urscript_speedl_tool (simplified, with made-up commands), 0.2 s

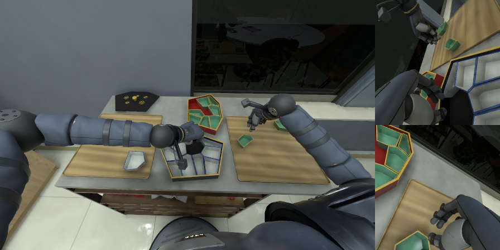R 302 489 413, -5 99 -11, 26 12 96, 14, tips 15 32 125, 23 62 126, 6 61 125, -10 41 66, -22 39 59. L 29 493 339, 5 94 34, -88 20 -43, 14, tips 15 -32 124, 23 -61 125, 6 -62 125, -10 -40 66, -22 -40 59. Base. Head -16 49. Camera 1370, 0 75 66, 100 0 0

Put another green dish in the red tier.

right: speedl(in_tool([0.012, -0.032, 0.042, 0.08, -0.05, 0.13]), a=5)
right: rq_move(217)
right: set_thumb([0.000, 0.000, 0.000])
right: set_index([0.000, 0.000, 0.000])
right: set_middle([0.000, 0.000, 0.000])
right: set_ring([0.000, 0.000, 0.000])
right: set_little([0.000, 0.000, 0.000])
left: speedl(in_tool([-0.046, 0.207, -0.029, -0.40, 0.37, 0.17]), a=5)
left: rq_move(218)
left: set_thumb([0.000, 0.000, 0.000])
left: set_index([0.000, 0.000, 0.000])
left: set_middle([0.000, 0.000, 0.000])
left: set_ring([0.000, 0.000, 0.000])
left: set_little([0.000, 0.000, 0.000])
set_base([0.000, 0.000, 0.00])
set_head([0.00, 0.00])
